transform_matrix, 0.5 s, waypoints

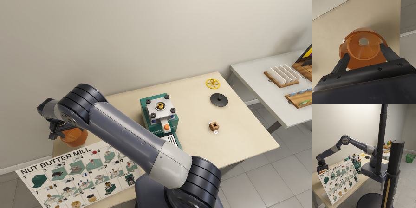R 496 440 110, 0 0 -100, 0 100 0, 92. Base. Head -17 53. Camera 13 133 850, 58 -18 -79, -30 -96 0
matrix: -1.000 0.001 0.004 0.496 0.001 1.000 -0.003 0.440 -0.004 -0.003 -1.000 0.110; gripper: 0.092
base: 0.000 0.000 0.000
head: -0.301 0.919

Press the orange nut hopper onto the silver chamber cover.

matrix: -1.000 0.001 0.004 0.494 0.001 1.000 -0.004 0.417 -0.004 -0.004 -1.000 0.154; gripper: 0.095
